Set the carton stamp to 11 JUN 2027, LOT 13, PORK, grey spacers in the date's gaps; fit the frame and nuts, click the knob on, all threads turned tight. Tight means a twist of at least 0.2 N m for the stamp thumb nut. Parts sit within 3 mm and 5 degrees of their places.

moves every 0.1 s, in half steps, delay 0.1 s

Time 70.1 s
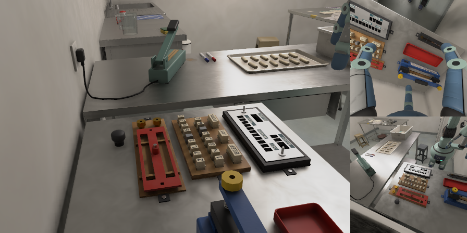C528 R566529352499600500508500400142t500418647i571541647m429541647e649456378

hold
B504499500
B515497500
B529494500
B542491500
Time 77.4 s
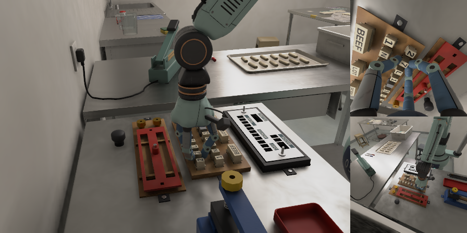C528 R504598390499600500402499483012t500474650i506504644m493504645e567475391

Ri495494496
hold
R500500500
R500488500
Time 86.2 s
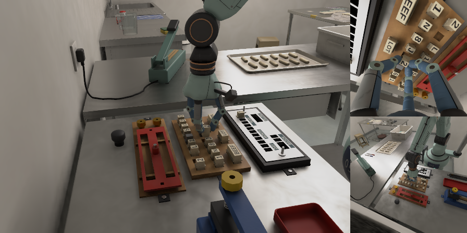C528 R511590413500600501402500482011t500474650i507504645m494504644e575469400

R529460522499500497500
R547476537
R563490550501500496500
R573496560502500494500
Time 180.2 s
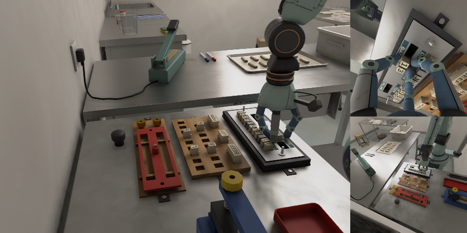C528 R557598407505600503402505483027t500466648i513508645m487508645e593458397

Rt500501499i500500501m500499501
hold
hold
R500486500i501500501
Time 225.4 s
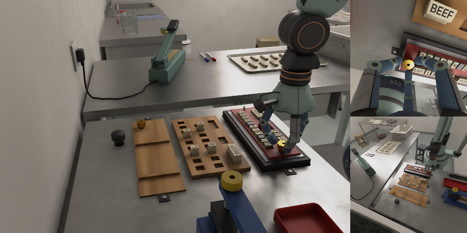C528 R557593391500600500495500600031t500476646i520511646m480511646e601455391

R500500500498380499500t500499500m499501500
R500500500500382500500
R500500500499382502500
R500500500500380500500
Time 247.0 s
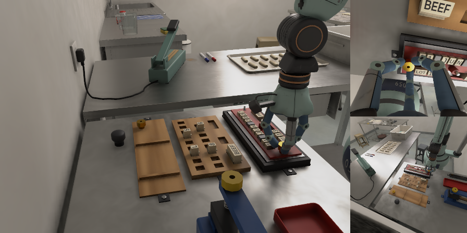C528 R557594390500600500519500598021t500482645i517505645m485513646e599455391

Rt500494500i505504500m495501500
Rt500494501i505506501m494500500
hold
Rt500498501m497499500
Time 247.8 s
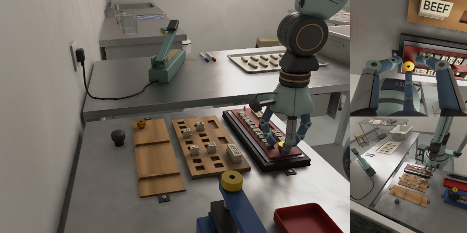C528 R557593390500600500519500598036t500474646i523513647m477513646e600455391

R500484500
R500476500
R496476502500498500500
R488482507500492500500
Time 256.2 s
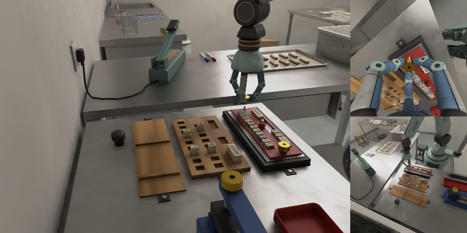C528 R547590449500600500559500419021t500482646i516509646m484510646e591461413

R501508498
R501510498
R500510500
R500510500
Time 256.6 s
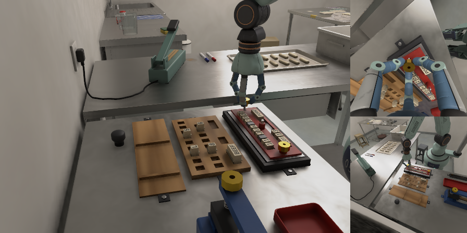C528 R547592449500600500559500419021t500482646i516509646m484510646e590462413

hold
R500502500
hold
hold
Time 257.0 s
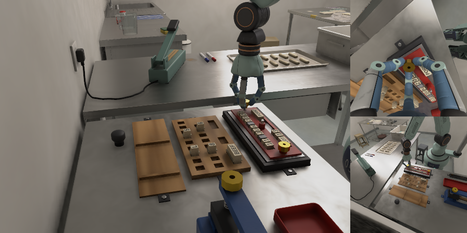C528 R547593449500600500559500419021t500482646i516509646m484510646e589462414

R500504500
R498508499
R498508499
R500504500500508500500
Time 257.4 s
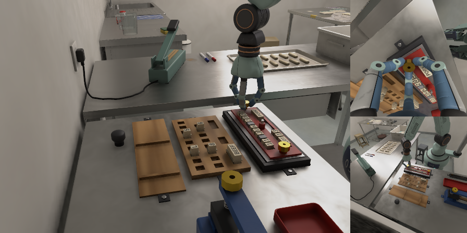C528 R547594449500600500559500419021t500482646i516509646m484510646e589463414

R500502500500548500500
R500502500500594500500t501509496i487492493m510494495
R502502501500614500500t501509496
R503502499500620500500t501510496i485491492m511493494
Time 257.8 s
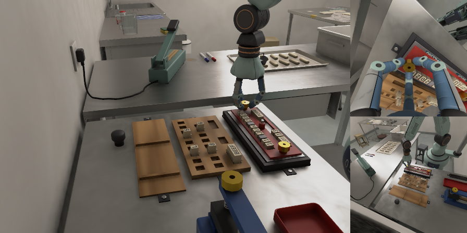C528 R547594449500600500505500400020t500483646i516509646m484510646e588463414

R501500498500620500500t501511495i484490491m513492493
R501498498498620499500t501512495i483490491
R501498498498620499500t501512495
R501500498501618498500t501512495m514493493
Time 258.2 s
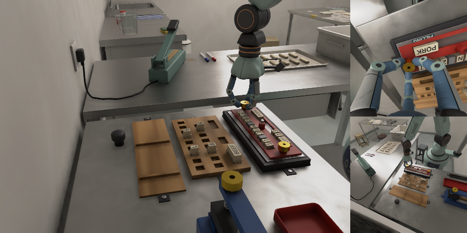C528 R547594449500600500424500434020t500482646i516509646m484509646e589463414

R501500498501618498500
R498498499500618500500
R498500499500620500500
R498500499500620500500
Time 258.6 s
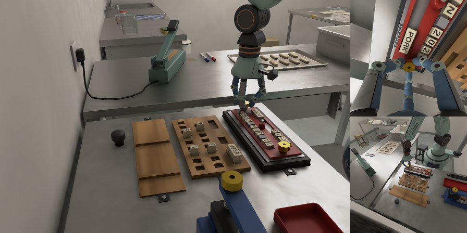C528 R547594449500600500400500507020t500482646i516509646m484509646e589463414

R498498499500618500500
R498500499500618500500
R498500499500620500500
R498498499501620498500
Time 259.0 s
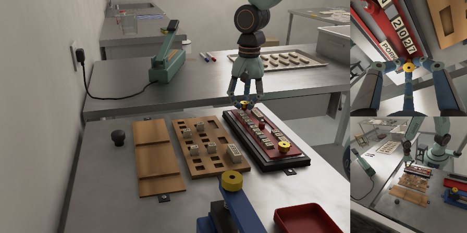C528 R547594448500600500453500588020t500482646i515509646m484509646e588463414

R498500499501618498500
R500500500500620500500
R500498500500618500500
R499500502500620500500
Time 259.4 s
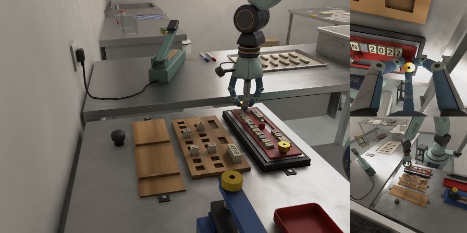C528 R547594448500600500539500592020t500483646i516509646m484509646e588463414

R499500502501620498500
R500500500501620498500t501512494i483490490
R500500500500618500500
R500500500500620500500
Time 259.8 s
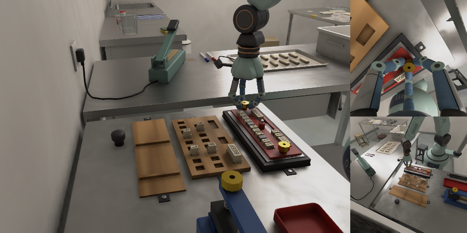C528 R547594449500600500596500528020t500483646i516509646m484510646e588463414

R502500501501620498500
R502498501501612498500
R500498500500570500500
R500500500500524500500
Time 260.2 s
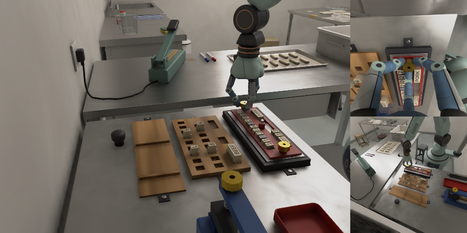C528 R547594449500600500589500455020t500483646i516509646m484509646e588463414

hold
Rt501510496i486491493m510494495
Rt501506498i491495496m506497498
R500498500500498500500t500502499i497498499m502499499
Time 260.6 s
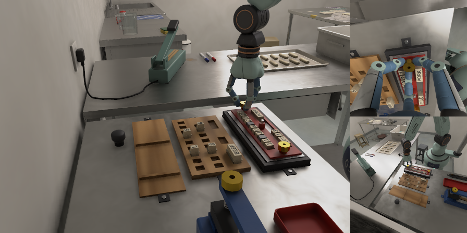C528 R547594449500600500589500453020t500482646i516509646m484509646e588463414

R500496500500488500500t500499500i501500500m499500500
R500494500500448500500t500497500i502501500m498501500
R501492498500406500500t500496499i504502499m497502499
R501494498499384502500
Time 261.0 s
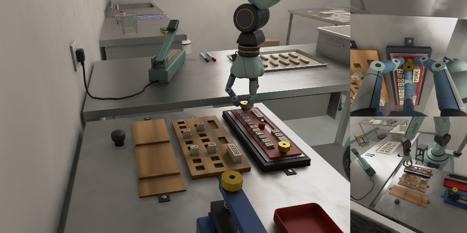C528 R547593449500600500599500490026t500479646i518511647m481510646e589462414

R500498500499382502500m499501500
R502500501500382500500t500498500i502501500
R500500500500382500500t500498501m499501501
R500500500500380500500
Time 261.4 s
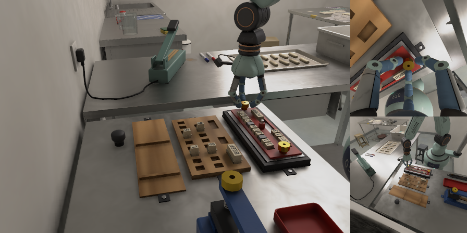C528 R547593449500600500571500571032t500476646i521512646m480512646e589462414

R500500500500380500500
R500500500500380500500
R500500500499382502500
R500500500497382501500
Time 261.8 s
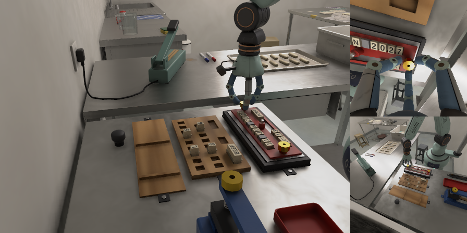C528 R547593449500600500489500599033t500475647i521513646m479512646e589462414

R500500500500380500500
R500500500500382500500m499500500
R500500500500382500500
R500500500500382500500
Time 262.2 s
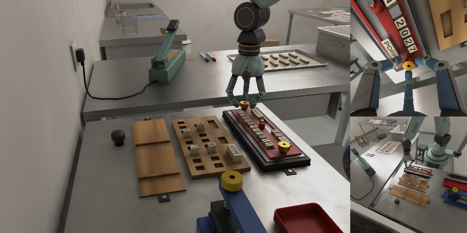C528 R547593449500600500416500554033t500475647i521513646m479512646e589462414

R500500500499382502500
R500500500499382502500
R500500500500382500500
R500500500500382500500
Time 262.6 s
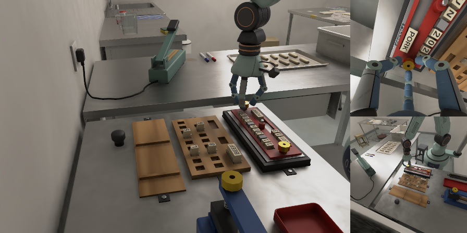C528 R547593449500600500402500479033t500475647i521513646m478512646e589462414

R500500500500380500500
R500500500500382500500
R500500500499382502500
R500502500499380502500
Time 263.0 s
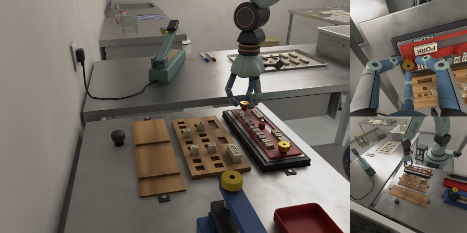C528 R547593449500600500456500410033t500475647i521513646m478512646e589462414

R500502500500382500500
R500502500502382501500
R500500500499390502500
R500500500500432500500
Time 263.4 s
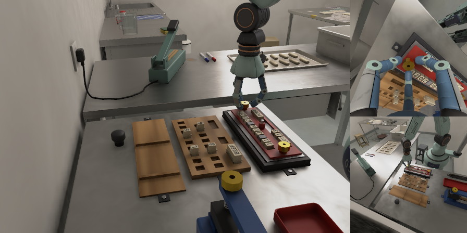C528 R547593449500600500541500409033t500475647i521513646m478512646e589462414

R500500500500476500500
R500500500500496500500
hold
Rt500505500i497498501m504498500
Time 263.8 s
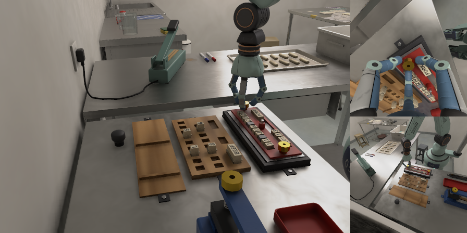C528 R547593449500600500559500419033t500475647i521513646m478512646e589462414

R500500500500502500500
R500500500500504500500t500505500i496498500m504498500
R500500500500508500500t500504500i495497500m504498500
R500500500500520500500t500503499i497498499m503499499
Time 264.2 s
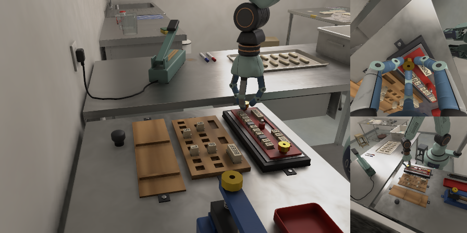C528 R547593449500600500557500418025t500480647i518511647m482510647e589462414

R500500500500558500500t500507497i491495496m508495496
R500502500500596500500t500511494i486492492m513492492
R500500500500614500500t500512494i484492491m514490492
R500500500501618498500t500512494
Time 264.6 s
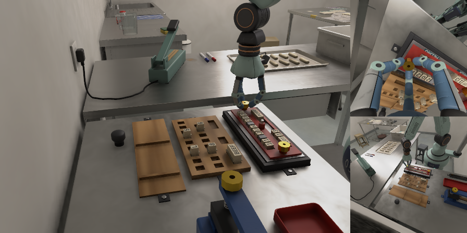C528 R547593449500600500509500400020t500482646i516509646m485510645e589462414

R500500500501618498500
R500498500500618500500i486492492
R500498500500616500500
R500498500500616500500
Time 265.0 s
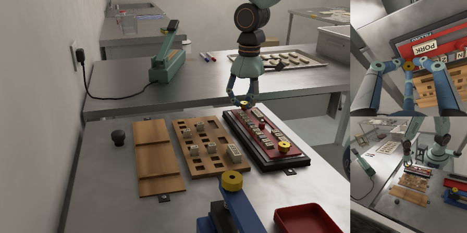C528 R547593449500600500429500430020t500482646i516509646m485510645e589462414

R500498500500618500500
R500498500500618500500
R500498500498616499500m512490492
R500498500498618499500
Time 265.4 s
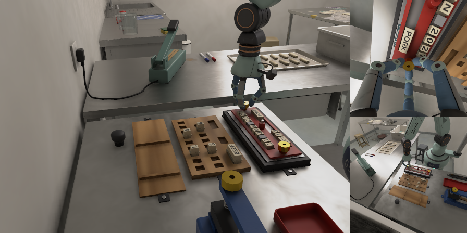C528 R547593449500600500401500510020t500482646i516509646m485510645e589462414

R500498500501618498500
R500498500501618498500
R500498500500618500500
R500498500500618500500
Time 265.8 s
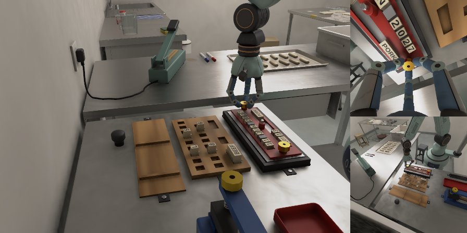C528 R547593449500600500446500584020t500482646i515509646m484509645e589463414

R500498500500618500500
R498498499501618498500m512489493
R500498500501618498500
R500498500500618500500
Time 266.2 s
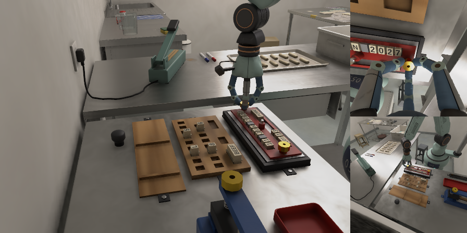C528 R547593449501600500541500591020t500482646i515510646m484509645e589463414

R501498498500618500500
R501498498501616498500
R500498500501618498500
R500498500500618500500
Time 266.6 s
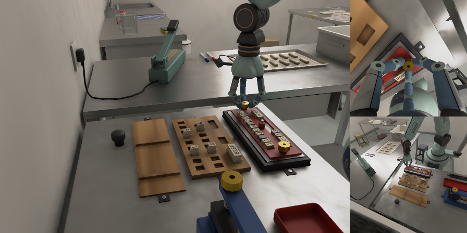C528 R547593449500600500593500537020t500482646i515510646m484509646e589463414

R500498500500618500500i487491493
R500498500501610498500
R498498499501568498500
R498498499500524500500
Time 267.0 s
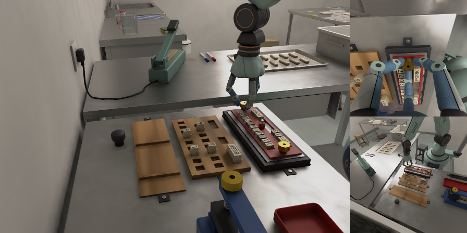C528 R547593449500600500590500457020t500482646i515510646m484509646e589463414

R500498500
hold
Rt500510495i490492494m510491494
Rt500508497i492494496m507492496
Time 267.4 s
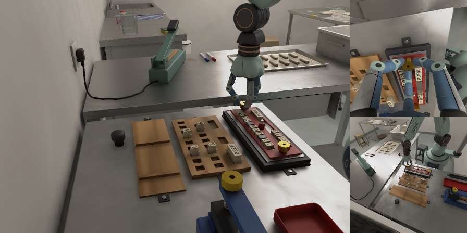C528 R547593449500600500588500453020t500482646i515509646m484509646e589463414

hold
Rt500509496
R500498500
hold
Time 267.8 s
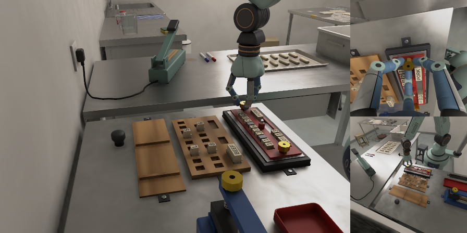C528 R547593449500600500589500454021t500481646i516509646m483509646e589462414

hold
R500496500500498500500t500505498i496497498m504496498
R500496500500488500500t500500501i499500500m501500500
R500496500500448500500t500498500i502501500m498501500
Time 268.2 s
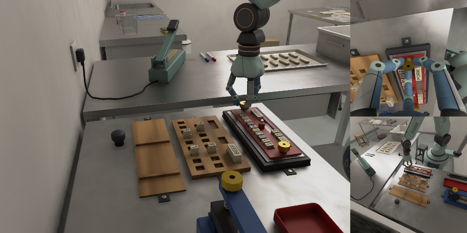C528 R547593449500600500589500455022t500481647i516510646m483509646e589462414

R500496500500406500500t500496500i504502500m496502500
R500498500500386500500t500496499
R500500500499382502500
R500500500499382502500i502501500m499501500
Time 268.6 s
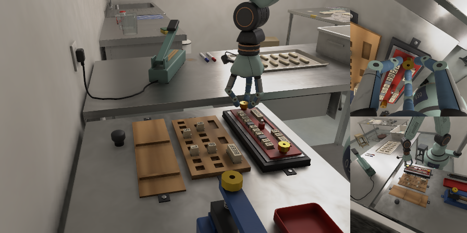C528 R547593449501600500597500523030t500476647i519512646m480511646e589462414

R500500500500382500500t500499500m499501500
R500500500500382500500m499501500
R500500500499380502500i501500500m499501500
R500500500499380502500
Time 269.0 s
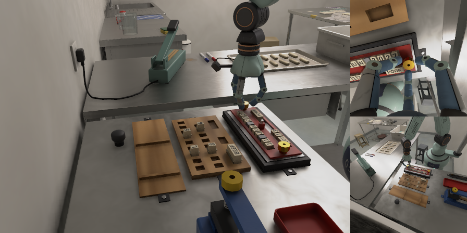C528 R547593449500600500532500595033t500475646i521512646m478512646e589462414

R500500500499382502500
R500500500500382500500
R500500500500382500500
R500500500499382502500
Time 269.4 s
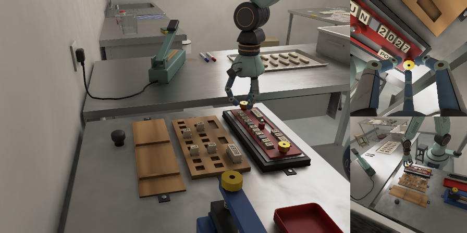C528 R547593449500600500456500590033t500475646i521512646m478512646e589462414

R500500500499382502500
R500500500500382500500
R500500500500380500500
R500500500500380500500
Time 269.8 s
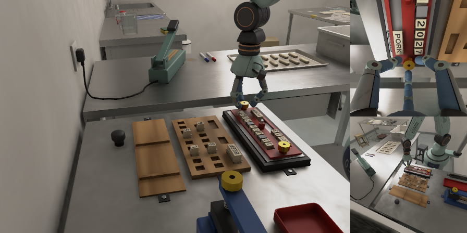C528 R547593449500600500403500523033t500475646i521512646m478512646e589462414

R500500500500382500500
R500500500500382500500
R500500500499382502500
R500500500499382502500
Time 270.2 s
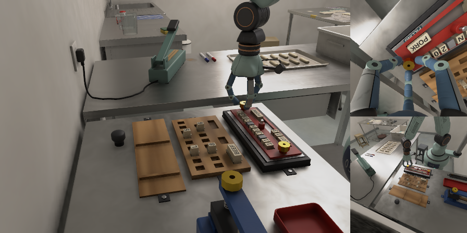C528 R547593449500600500421500438033t500475646i521512646m478512646e589462414

R500500500500382500500
R500502500500382500500
R500504500500380500500
R500502500499382502500
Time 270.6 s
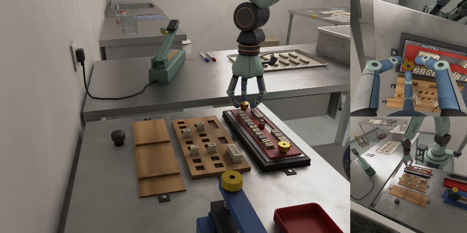C528 R547593449500600500510500400033t500475646i521512646m478512646e589462414

R500500500499390502500
R500500500502432501500
R500500500502474501500
R501500498500496500500
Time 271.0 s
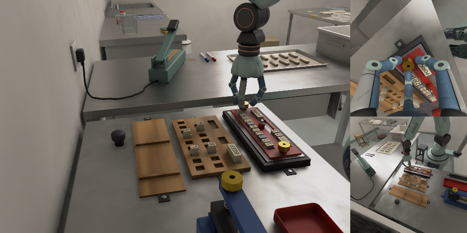C528 R547593449500600500559500420033t500475646i521512646m478512646e589462414

hold
R500500500t500505500i496498500m504498500
R500500500500502500500
R498502499500504500500t500505500i496498500m504498500
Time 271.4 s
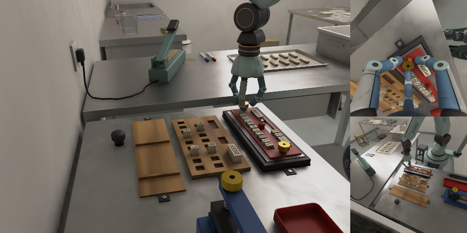C528 R547593449500600500559500419028t500479647i519511646m480511646e589462414

R498502499500508500500t500500501i496498500m504498500
R500500500500520500500t500501499i499499499m501500499
R500500500500558500500t500505497i494497497m505497497
R500500500500596500500t500507497i493496496m506497497
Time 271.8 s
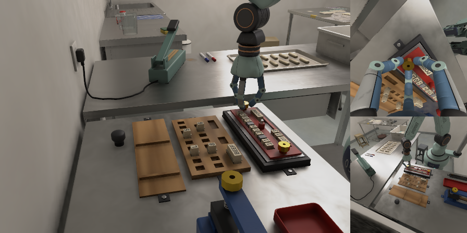C528 R547593449500600500548500412024t500479647i517510646m483510646e589462414

R500500500500614500500t500507498i491496496m507495497
R500500500500618500500t500507497i490495495m508494496
R500500500498618499500t500508497i489494495m510493495
R500500500499618497500t500509496i487494494m511492494
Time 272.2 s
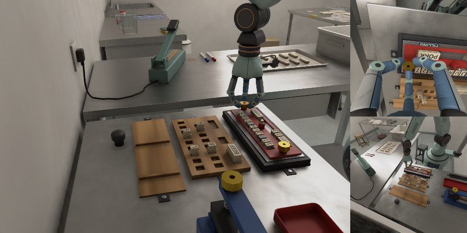C528 R547593449499600500466500406021t500481646i516509646m484510645e589462414

R500500500501618498500t500510495i486493493m513491493
R500500500500616500500t500511495i485492492
R500498500500618500500
R500498500500620500500
